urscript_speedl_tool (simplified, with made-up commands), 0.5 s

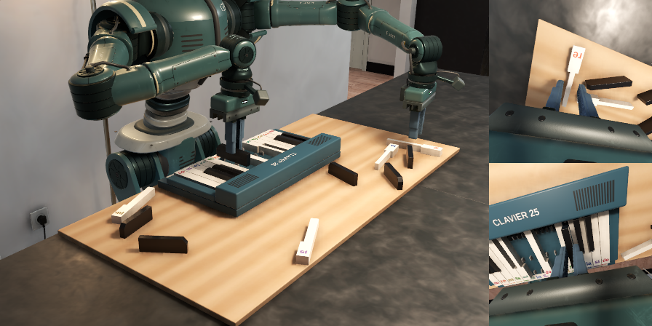R -26 481 1210, -5 100 0, -63 -3 -77, 11. L 427 524 1412, 0 100 1, -53 1 -85, 28. Base. Camera 587, 0 40 92, 100 1 0

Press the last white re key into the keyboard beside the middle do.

right: speedl(in_tool([0.000, 0.000, 0.000, 0.00, 0.00, 0.00]), a=5)
right: rq_move(255)
left: speedl(in_tool([0.000, 0.001, 0.006, 0.00, 0.00, 0.00]), a=5)
left: rq_move(191)
set_base([0.000, 0.000, 0.000])
